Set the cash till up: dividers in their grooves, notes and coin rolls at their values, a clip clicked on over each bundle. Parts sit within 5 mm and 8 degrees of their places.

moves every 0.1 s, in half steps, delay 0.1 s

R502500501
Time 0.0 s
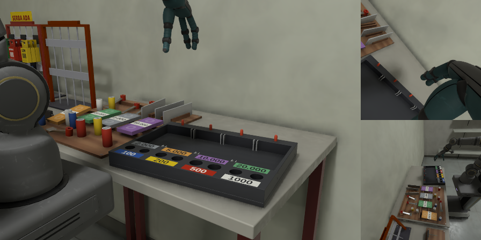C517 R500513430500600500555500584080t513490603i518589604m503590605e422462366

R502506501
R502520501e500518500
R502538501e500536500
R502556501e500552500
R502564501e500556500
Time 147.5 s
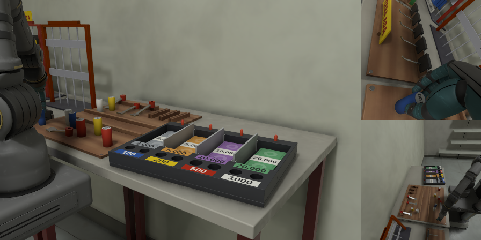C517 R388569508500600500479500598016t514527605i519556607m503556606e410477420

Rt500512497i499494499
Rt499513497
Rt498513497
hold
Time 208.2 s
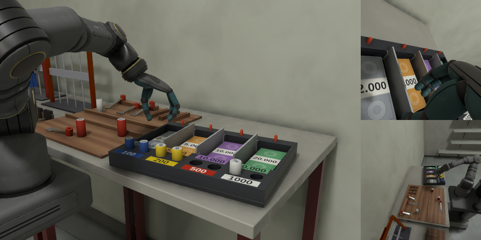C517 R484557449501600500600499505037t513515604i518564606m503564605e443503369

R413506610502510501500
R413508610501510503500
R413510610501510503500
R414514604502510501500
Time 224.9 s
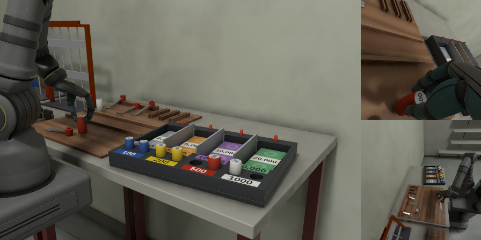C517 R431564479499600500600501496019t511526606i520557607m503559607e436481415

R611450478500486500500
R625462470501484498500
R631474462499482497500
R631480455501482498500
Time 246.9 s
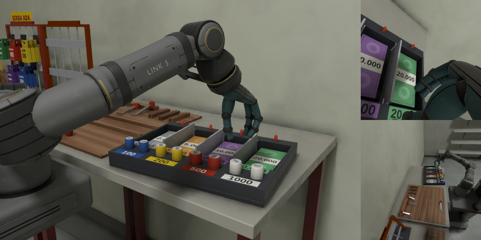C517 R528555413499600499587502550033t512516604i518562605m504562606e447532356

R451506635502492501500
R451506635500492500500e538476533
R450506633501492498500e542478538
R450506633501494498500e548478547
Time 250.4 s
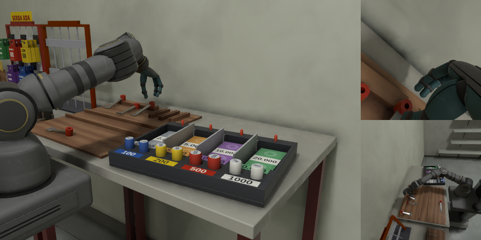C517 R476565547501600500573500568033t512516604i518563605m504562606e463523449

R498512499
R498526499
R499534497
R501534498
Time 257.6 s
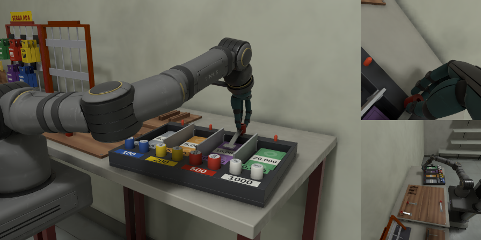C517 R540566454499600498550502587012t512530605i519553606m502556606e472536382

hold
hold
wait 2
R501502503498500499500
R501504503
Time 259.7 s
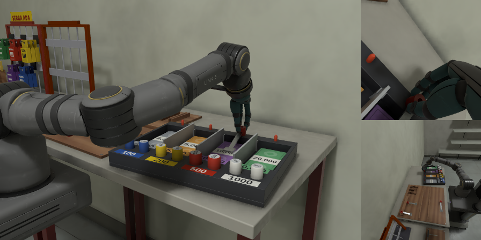C517 R540568454500600498550502587011t512530605i519551605m502556606e472538382

R503532499
R503534499
hold
hold
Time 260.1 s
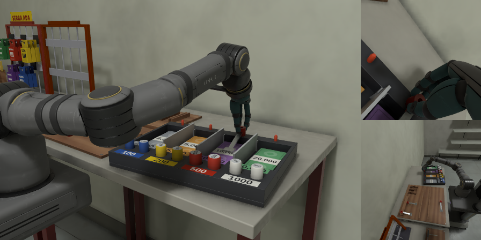C517 R540568454500600497550502587011t512530605i519551605m502556606e472538382

R504524501
R504516501
R504506501
R503498499500500500500t500505499
R503494499
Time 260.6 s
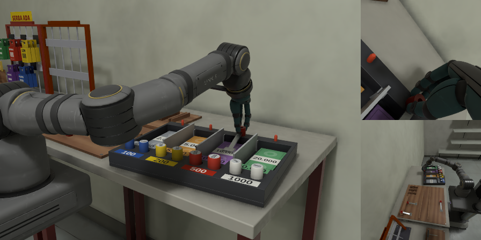C517 R540568454499600497550503587011t512529606i519551605m502556606e472537382

R502492501
hold
hold
Rm501496499
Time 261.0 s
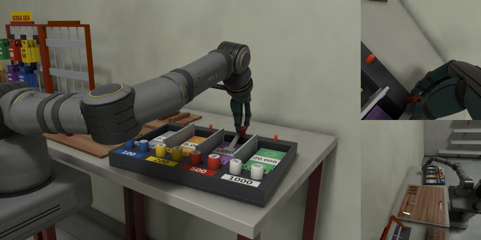C517 R540567454500600497550503587012t512528606i519551605m503555607e472537382

hold
R501496498
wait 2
R500500500t500503499i500498499m500498499
R500502500t500499500i500499500m500499500
Ri500501500m500501500
Rt500498500i500502500m500502500
Rt500498500i500503500m500503500
Rt500497500i500503500m500503500
Rt500491499i500509500m500506499
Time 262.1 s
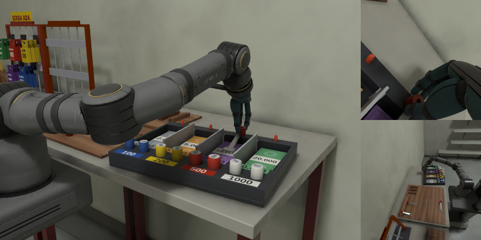C517 R540567454500600497550503587018t513525606i519554606m503559607e471537382

Ri499511500
Rt500494499i498507500m501502499
Rt500498499i499501500m501498499
R502490501t500498499i499500500m500500499
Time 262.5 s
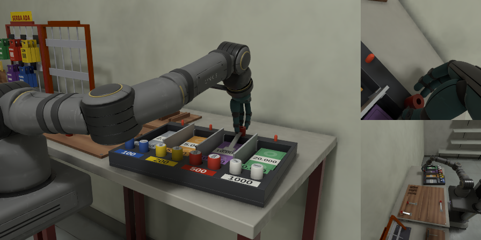C517 R540568454500600497550503587031t513518605i518562606m504562606e471537382

R500468500
R492448512t500498500m500501500e502480508
R475438534500502500500e504472515
R454446563e505472518
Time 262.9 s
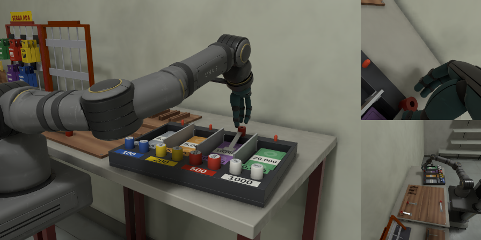C517 R539561455500600497550503587033t513516604i518562606m503563605e472534383

R435464587499504502500e506470523
R424482603e507474526
R419498612e509476533
R415506614499502502500e511480538
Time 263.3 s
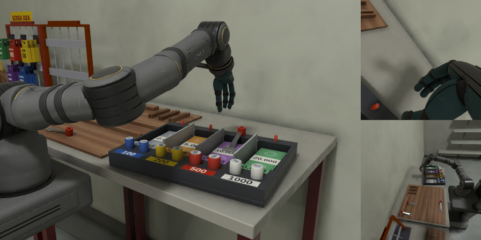C517 R527556471499600496552504586034t513516605i518562606m504562605e473529387

R415510614499504502500e512480547
R415512614e513480557
R415512614499504502500e512476565
R416512612e512482573
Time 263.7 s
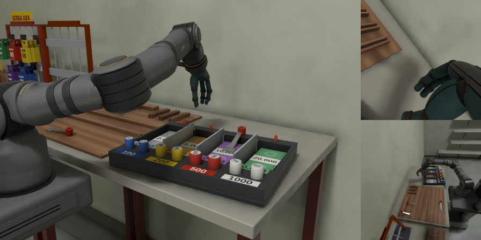C517 R513558490498600495554505584034t513516605i518562606m504562605e475526396

R416510612e509480580
R416510612499502502500e505482587
R416510612499504502500e500482594
R416510612e495488598
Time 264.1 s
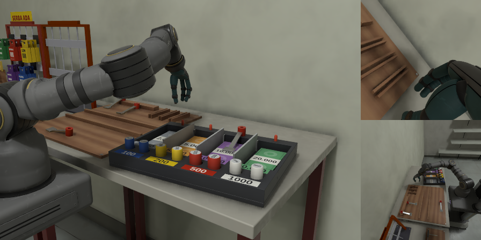C517 R498560508497600494555506583034t513516605i518562606m504562605e476522411

R416510612500504500500e489490603
R416512612e481494608
R416510612500504500500e473498609
R416510612e465500611
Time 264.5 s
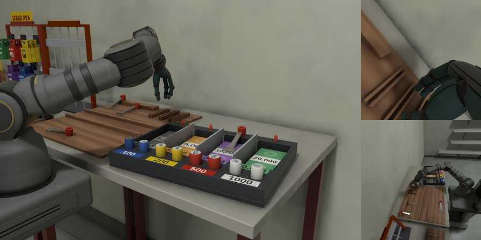C517 R484562527497600493557507582034t513516605i518562606m504562605e473521429

R416510612499504502500e454506616
R416512612e444510617
R417516611499504502500e434518614
R426520597
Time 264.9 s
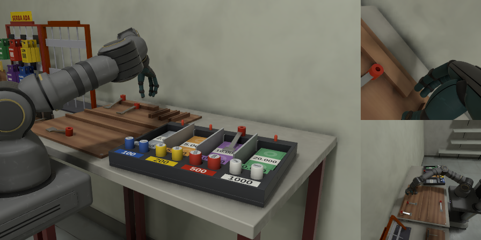C517 R470564546496600492558509581034t513516605i518562606m504562605e464523448

R441528574
R463528548
hold
R494508508
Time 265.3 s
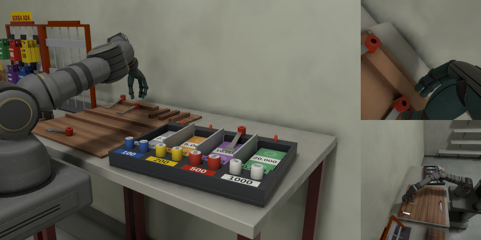C517 R462569556496600492559509580034t513516605i518562606m504562605e456525458

hold
hold
hold
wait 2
R501498498
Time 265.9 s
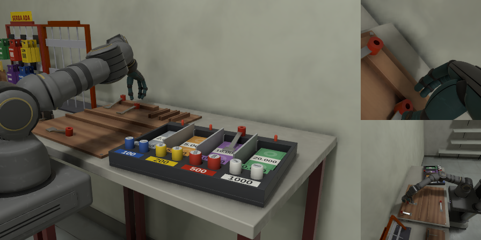C517 R461569556496600493559508580034t513516605i518562606m504562605e456526458

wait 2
R501508496499504502500
R500520493499506502500
R500530493
R501530496
R499520497
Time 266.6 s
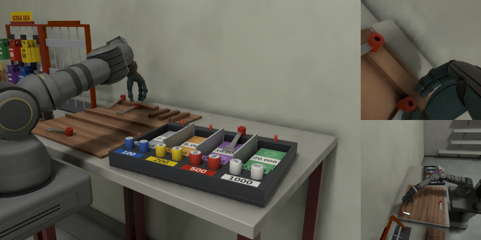C517 R461572555495600492561509579034t513516605i518562606m504562605e456527458

R501510498
hold
hold
Rt500507501i500501500m500497501
Ri500495500m499496501
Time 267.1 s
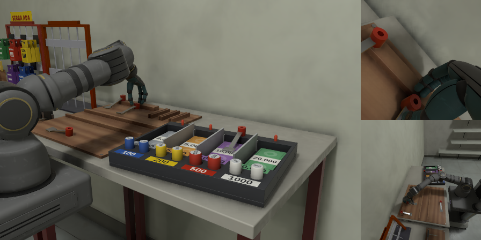C517 R461574555495600493561509579033t513516605i518562605m504562606e457527458

R501502498499500502500t500507500i501497501
Rt501509500m499496501
Rt501509499i501499500m499496501
Rt501509499i500499500m499496500
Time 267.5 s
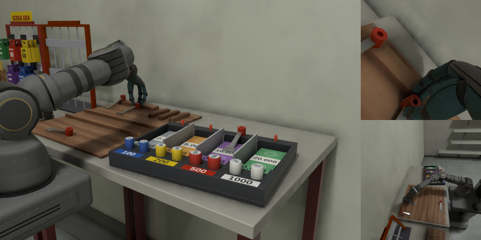C517 R461574555495600493561509579021t513525605i518560606m503558607e457527458

Rt501509498i500498500m500496500
Rt501511497
Rt500511497
Rt499511497
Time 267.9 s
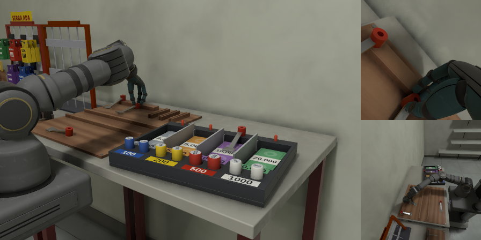C517 R461574555495600492561509579014t514530605i518558606m502556607e457527458

Rt499512496i500499500
Rt498512496i500498500
hold
hold
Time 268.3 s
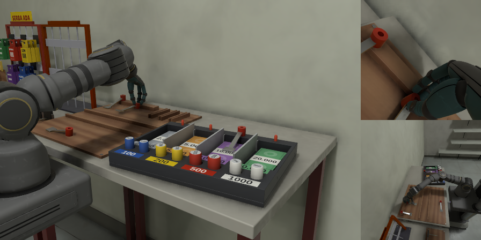C517 R461574555495600492561509579013t513531605i519558606m502557607e457527458

R499504497i500498500
R499504494
R497504491
R493504488
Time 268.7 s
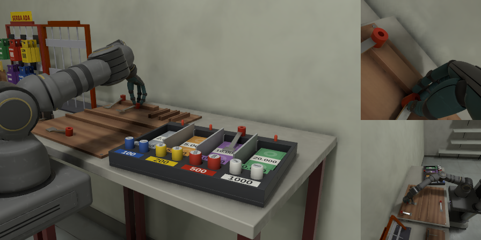C517 R461574555495600492561509579013t513533604i519559607m502558607e457526457

R492504487
R490504486
R492502487t499506498e509502489
R493500488t499508498
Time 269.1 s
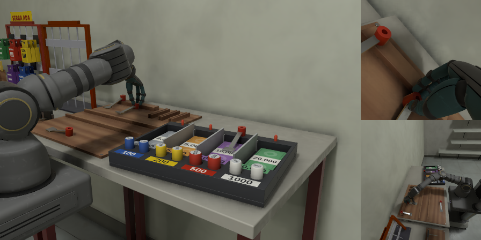C517 R459574553495600492561509579013t512534604i519559607m502560608e458526456

R496500492t500510497i500497500
Rt500511496
Rt499510497m501494499
hold
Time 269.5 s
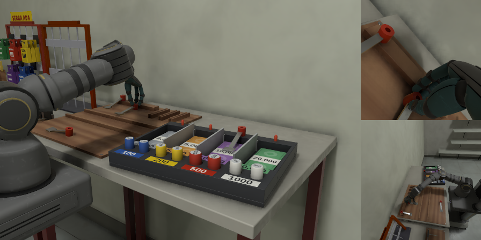C517 R459574552495600492561509579013t512534604i519560607m502560608e459526455

hold
R496500495
R494500491
R490500486
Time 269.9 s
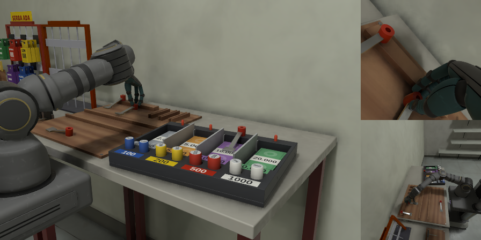C517 R458574551495600492561509579013t511534605i519560607m502561609e459526455

R488500485
R488500485
R490500486
hold
